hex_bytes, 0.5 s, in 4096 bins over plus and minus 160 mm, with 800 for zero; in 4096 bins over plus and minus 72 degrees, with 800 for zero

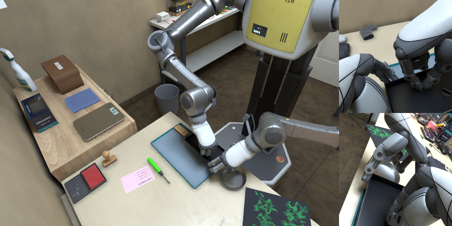R 96 711 492, -1 100 6, 35 6 -94, 0, tips 17 43 133, 18 57 135, 7 47 70, -11 45 62. L 143 718 456, -26 89 38, 77 -4 63, 82, tips 11 -2 134, 26 -100 135, 7 -100 135, -11 -47 60. Base. Camera 777, -6 70 71, 100 8 0

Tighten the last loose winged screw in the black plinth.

8058067FD7FD80587AFFF8008177FC8037F37FD8008137EA80080D7F68008008008008008005A28007F4800800800800800800800800800800800800800
